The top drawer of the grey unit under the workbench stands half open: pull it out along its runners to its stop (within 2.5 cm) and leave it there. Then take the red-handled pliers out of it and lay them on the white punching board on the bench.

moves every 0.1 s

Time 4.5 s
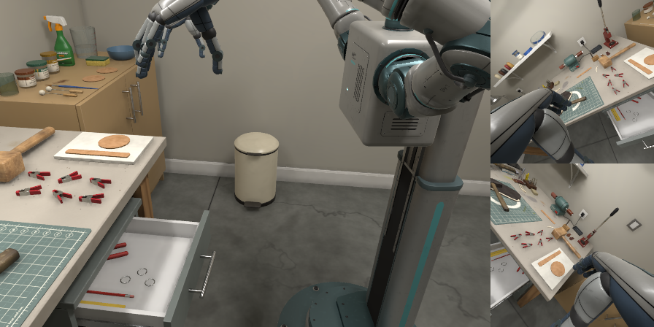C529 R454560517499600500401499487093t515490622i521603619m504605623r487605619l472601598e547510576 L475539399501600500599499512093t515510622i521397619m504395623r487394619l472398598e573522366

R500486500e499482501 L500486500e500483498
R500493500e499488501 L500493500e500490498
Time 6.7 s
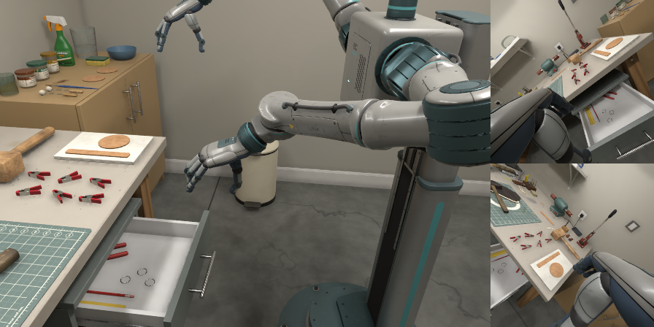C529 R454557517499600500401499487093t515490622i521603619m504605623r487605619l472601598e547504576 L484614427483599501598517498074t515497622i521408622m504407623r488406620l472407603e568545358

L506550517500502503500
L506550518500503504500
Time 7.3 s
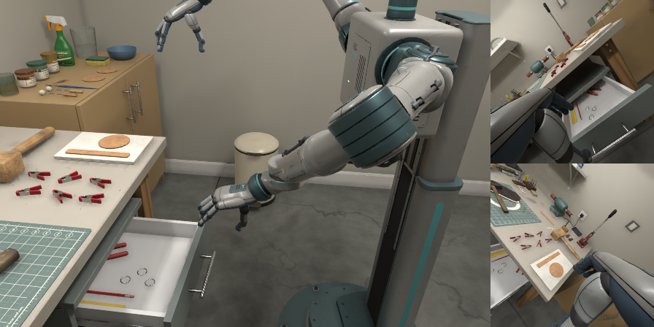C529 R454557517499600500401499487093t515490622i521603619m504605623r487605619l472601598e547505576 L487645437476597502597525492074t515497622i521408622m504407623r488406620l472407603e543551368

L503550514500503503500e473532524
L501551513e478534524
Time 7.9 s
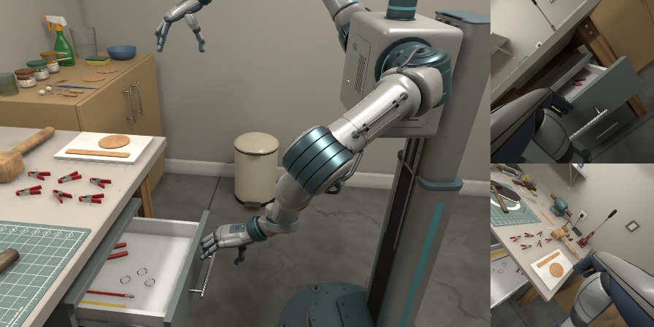C529 R454557517499600500401499487093t515490622i521603619m504605623r487605619l472601598e547504576 L486679444472596503595528489074t515497622i521408622m504407623r488406620l472407603e530573385

L494540500
L496534500e502524515
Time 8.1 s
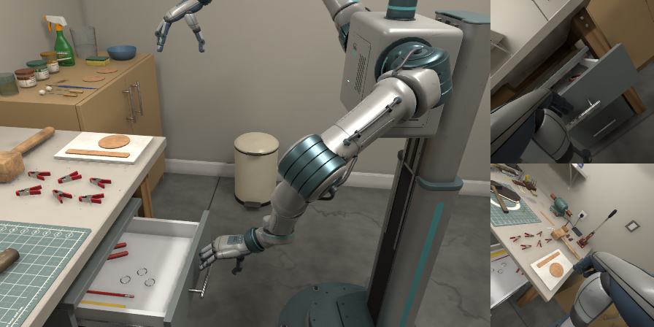C529 R454557517499600500401499487093t515490622i521603619m504605623r487605619l472601598e547504576 L484690444472596503595528489074t515497622i521408622m504407623r488406620l472407603e529579390

L498526500
L499520500
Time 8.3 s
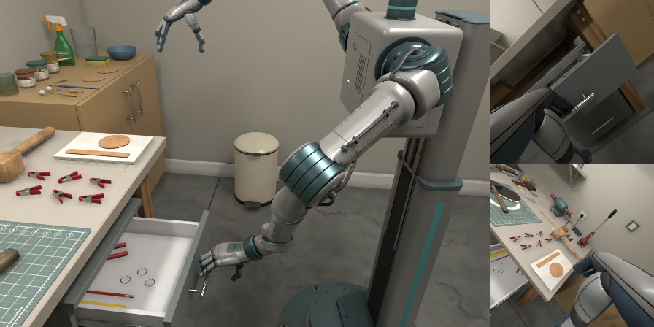C529 R454557517499600500401499487093t515490622i521603619m504605623r487605619l472601598e547504576 L484696444472596503595528489074t515497622i521408622m504407623r488406620l472407603e530584392

L499510500
hold
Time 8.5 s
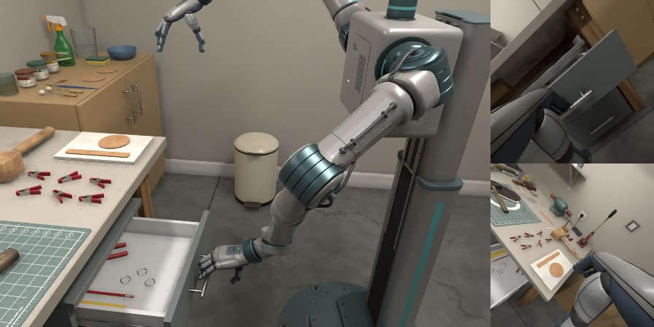C529 R454557517499600500401499487093t515490622i521603619m504605623r487605619l472601598e547504576 L483697444472596503595528489075t515497622i521407622m504407623r488406620l472407603e530586394

hold
L501500500
hold
L505500499
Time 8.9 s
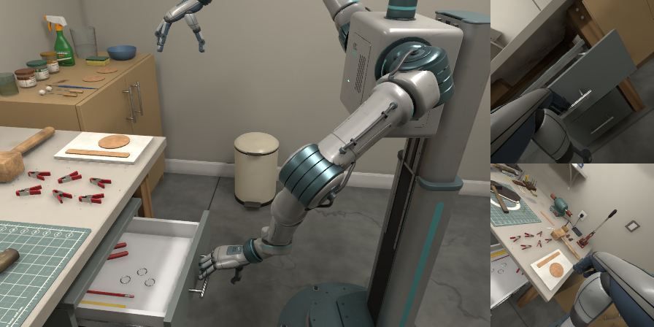C529 R454557517499600500401499487093t515490622i521603619m504605623r487605619l472601598e547504576 L483697444472596503595528489075t515497622i521407622m504407623r488406620l472407603e530586394

L514500498
L526501496
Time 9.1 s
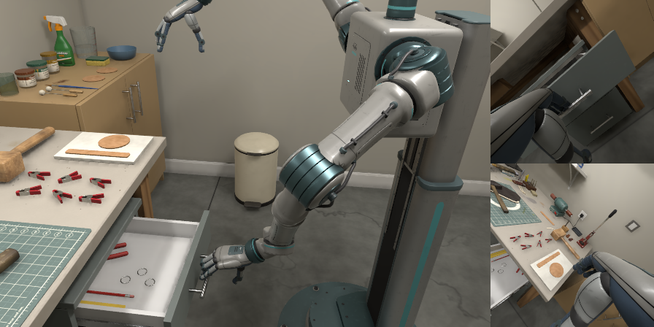C529 R454558517499600500401499487093t515490622i521603619m504605623r487605619l472601598e547504576 L485697444472596503595528490077t515497622i521403621m504407623r488406620l472407603e530586393

L539502495i499506501e510503488
L548502493i499508502r500502500
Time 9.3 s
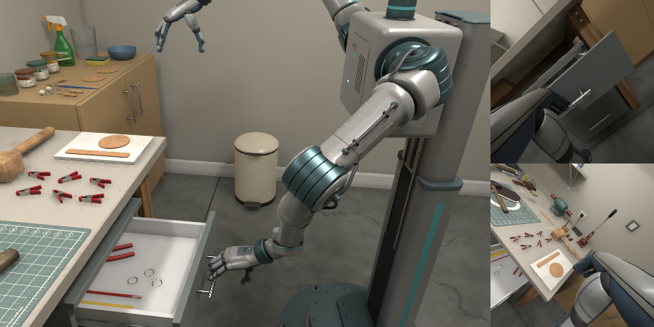C529 R454558517499600500401499487093t515490622i521603619m504605623r487605619l472601598e547504576 L493697443472596503595528489078t515497622i521401621m504407623r487405620l472407603e532586391

L550502493i499510502
L550502493i499510502r500503500
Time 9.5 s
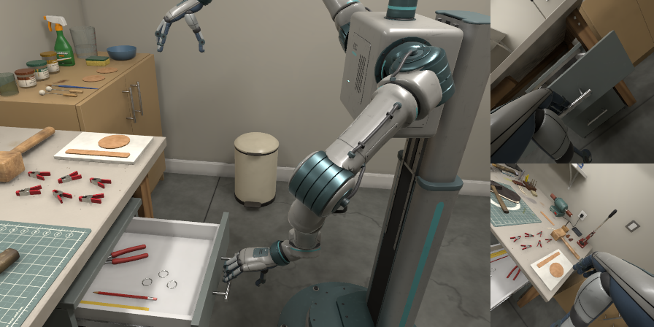C529 R454557517499600500401499487093t515490622i521603619m504605623r487605619l472601598e547505576 L503697442472596503595528490077t515497622i521403621m504407623r487406619l472407603e534587389

L550502493i500511502e514508490
L550503493500501499500i500511502
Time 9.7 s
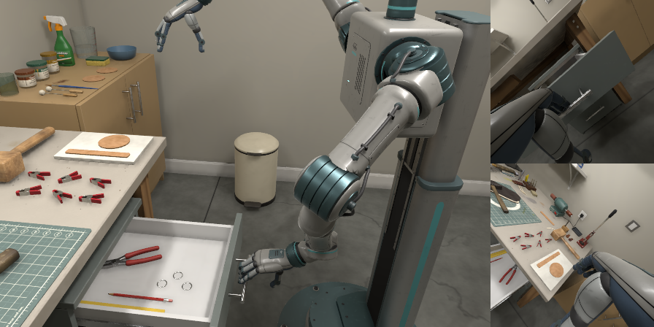C529 R454558517499600500401499487093t515490622i521603619m504605623r487605619l472601598e547505576 L511697441472596503595528489076t515497622i521404621m504407623r487407619l472407603e537589387

L550503492i500511502
L547503493i500511502
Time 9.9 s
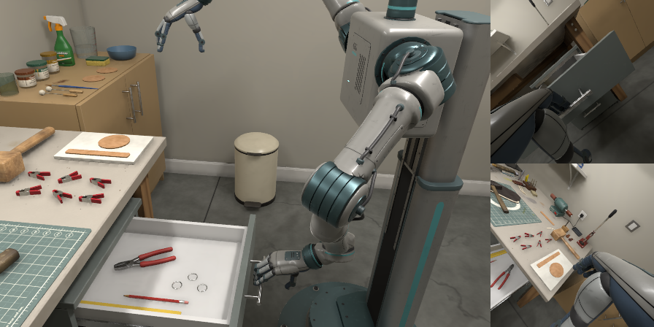C529 R454557517499600500401499487093t515490622i521603619m504605623r487605619l472601598e547505576 L523697439472596503595528489076t515497622i521405622m504407623r487408619l472407603e540590386

L543503494500500499500i500512502r500499500
L535503494e513510496
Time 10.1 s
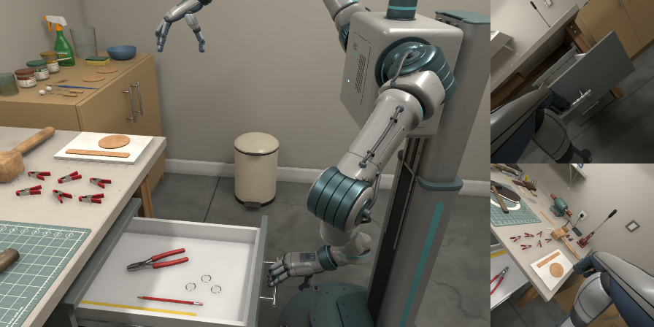C529 R454557517499600500401499487093t515490622i521603619m504605623r487605619l472601598e547505576 L532697439472596504595528489076t515497622i521405622m504407623r487408619l472407603e542593385

L527503495i500512502
L522503496
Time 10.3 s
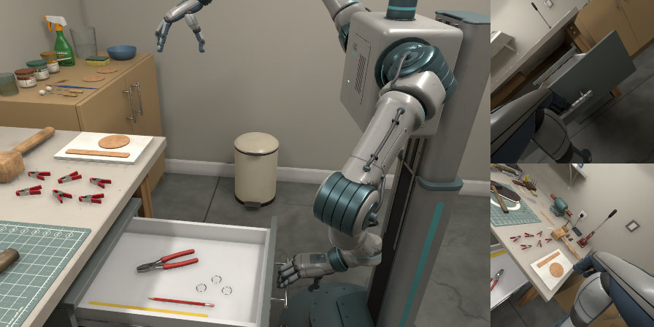C529 R454558517499600500401499487093t515490622i521603619m504605623r487605619l472601598e547505576 L538697438472596504595528489074t515497622i521409622m504407623r487407619l472407603e544594384

L518502497
L513502498
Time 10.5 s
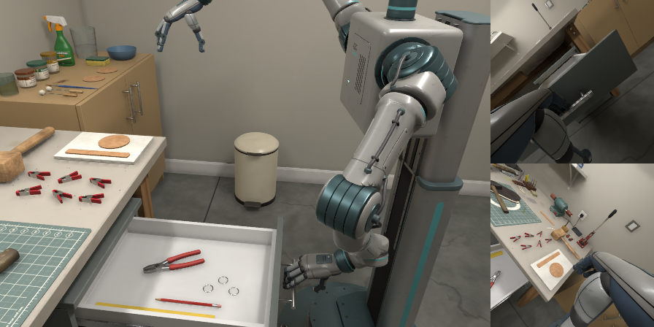C529 R454557517499600500401499487093t515490622i521603619m504605623r487605619l472601598e547505576 L541697437472596504595528489073t515497622i521410623m504407623r487407619l472407603e545595384

Li500506501
hold
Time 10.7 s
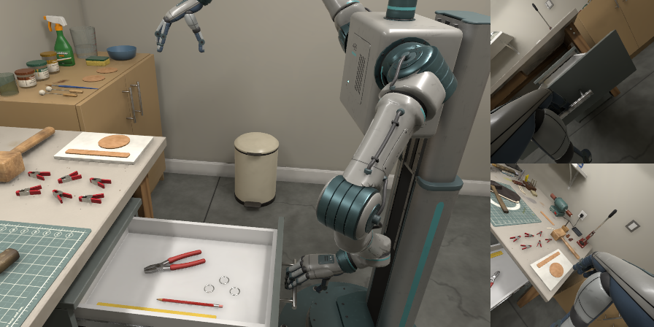C529 R454558517499600500401499487093t515490622i521603619m504605623r487605619l472601598e547505576 L542697437472596504595528489075t515497622i521407622m504407623r487407619l472407603e546595384

hold
L503489499
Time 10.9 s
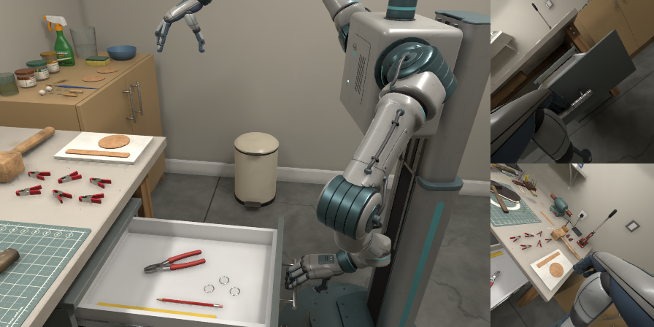C529 R454558517499600500401499487093t515490622i521603619m504605623r487605619l472601598e547505576 L542697437473596503596528489075t515497622i521407622m504407623r487407619l472407603e546595384

L502475499
L500466500
